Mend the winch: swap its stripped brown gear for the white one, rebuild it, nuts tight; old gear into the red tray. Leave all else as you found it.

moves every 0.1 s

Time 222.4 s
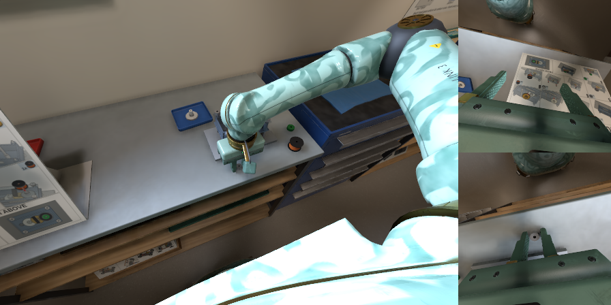C555 R500617314500600500408500462025e567538326 L387549271500600499406500465110e362516206 E479555

R501486499
R503469503500509500500
R506451509500524500500
R514445518500539500500
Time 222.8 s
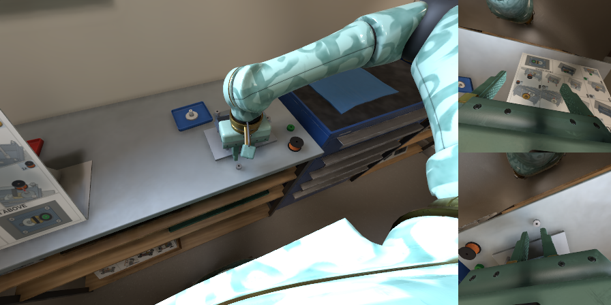C555 R502601316499600500401499484025e570529325 L387549271500600499406500465110e362516206 E479555

R524449530500550500500
R532461542500555500500
R537474548499557500500
R534489544499552499500
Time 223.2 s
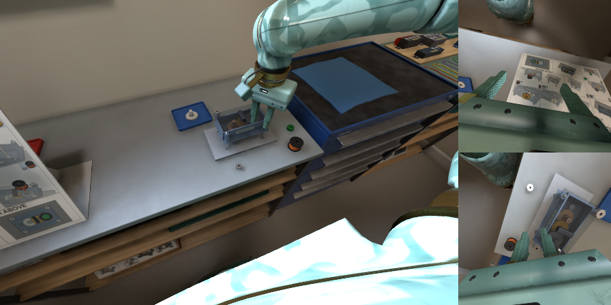C555 R515587334499600500420499559025e583518317 L387549271500600499406500465110e362516206 E479555

R525501533500544499500
R515505520500529499500
R507502508501513500500
R502500501
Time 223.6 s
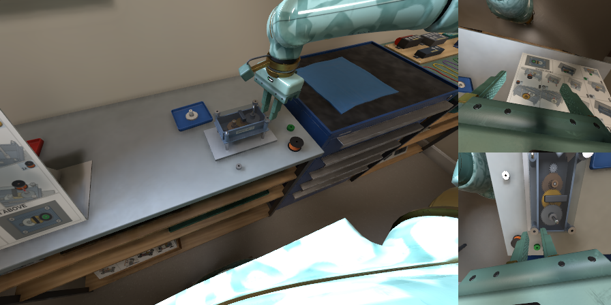C555 R521588341499600500445500583025e587517315 L387549271500600499406500465110e362516206 E479555

hold
hold
R500507500
R500517500500500499500
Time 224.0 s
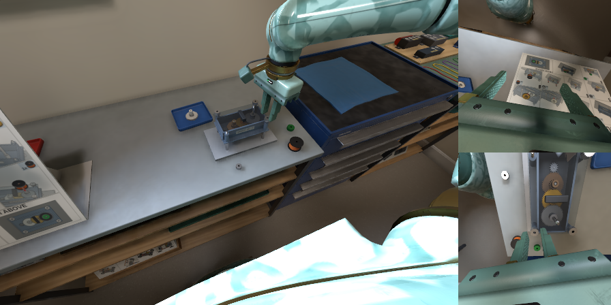C555 R521589341499600500445499583025e587518315 L387549271500600499406500465110e362516206 E479555

R500518500
R500509499
hold
hold
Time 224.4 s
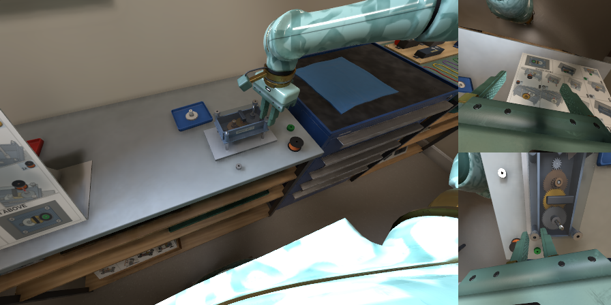C555 R521594341500600500445500583025e586520316 L387549271500600499406500465110e362516206 E479555

R500499500500496500484
R500500500500475500500
R500500500500453500500
R501500500500442500500
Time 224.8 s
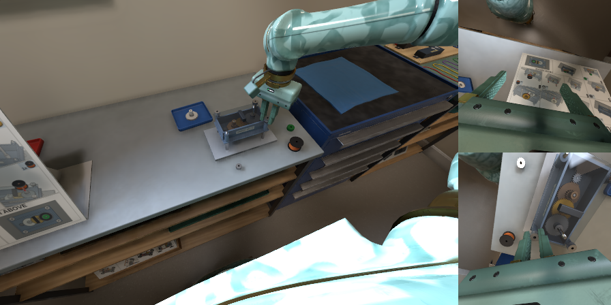C555 R521594341500600500414500550016e587522317 L387549271500600499406500465110e362516206 E479555

R501500500500439500500
R500500500500439500500
R500500500500440500500
R500500500500440500500
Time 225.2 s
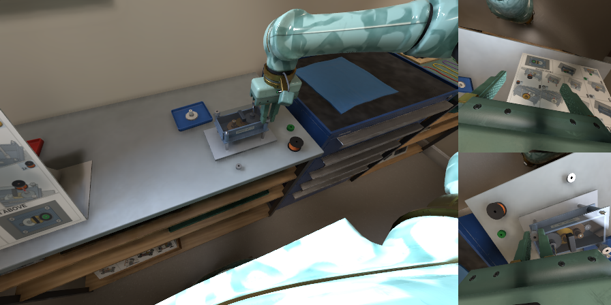C555 R521594341500600500403500474016e588527317 L387549271500600499406500465110e362516206 E479555

R500500500500440500500
R500500500500440500500
R500500500500440500500
R500500500500440500500
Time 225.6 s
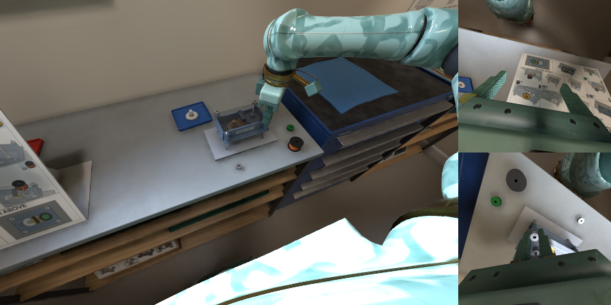C555 R521594341500600500459500409016e589532317 L387549271500600499406500465110e362516206 E479555

R500500500500440500500
R500500500500440500500e501507500
R500500500500440500500
R500500500500440500500
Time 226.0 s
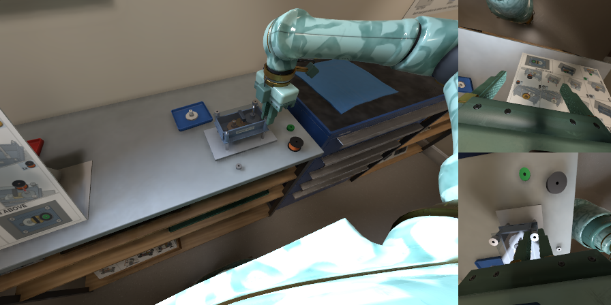C555 R521594341500600500555500417016e589536317 L387549271500600499406500465110e362516206 E479555

R500500500500440500500
R500500499500439501500
R500500499500439501500
R500500499500440500500
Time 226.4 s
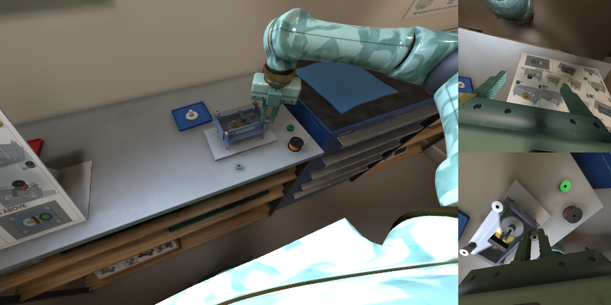C555 R521594341500600500598500480016e589541317 L387549271500600499406500465110e362516206 E479555

R500500499500440500500
R500500499500440500500
R500500499500440500500
R500500499500440501500
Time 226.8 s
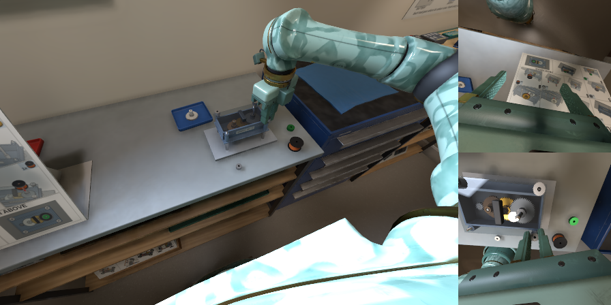C555 R521594341500600500570500572016e589545317 L387549271500600499406500465110e362516206 E479555

R500500499500440500500
R501500500500440500500
R501500500500444501500
R501500500500465501500
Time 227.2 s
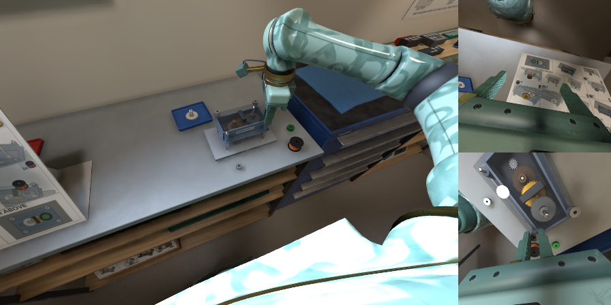C555 R521594341500600500494500600016e588550317 L387549271500600499406500465110e362516206 E479555

R501500500500487500500
hold
hold
R501500500500525500510
